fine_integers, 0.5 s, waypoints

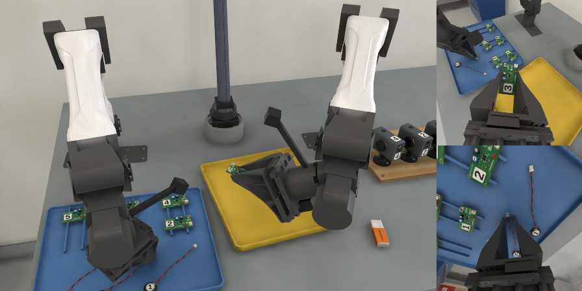R 392 -191 18, -7 8 -99, 73 69 1, 18. L 329 -15 137, -41 -75 -52, -83 54 -13, 29. Camera 903 -124 619, -81 10 -58, 12 99 0
39240,-19129,1820,-12046,-27989,-744,1796,32860,-1462,13653,9809,-19800,7099,2912

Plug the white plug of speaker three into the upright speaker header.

39173,-19151,1666,-11869,-28037,-691,1802,32851,-1459,13613,9800,-19801,7108,1931
